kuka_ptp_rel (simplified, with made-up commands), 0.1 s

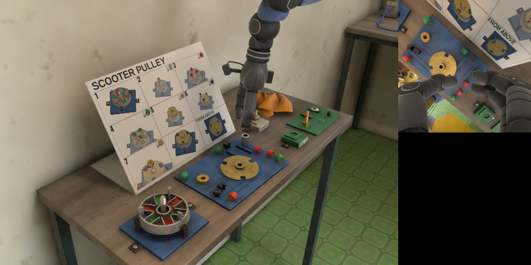R joints 125 44 -113 120 -71 20 -137, 671 -179 111, 7 13 -99, 56 -83 -7, 26, tips 0 -25 158, 15 23 160, -15 23 160. Torso joints 540. Base. Camera 194 655 642, 52 -68 -51, -79 -61 1

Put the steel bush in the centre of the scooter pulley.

PTP_REL {A1 0.45, A2 -1.30, A3 -2.22, A4 -0.98, A5 0.00, A6 0.53, A7 0.25}
GRIP(26.4)
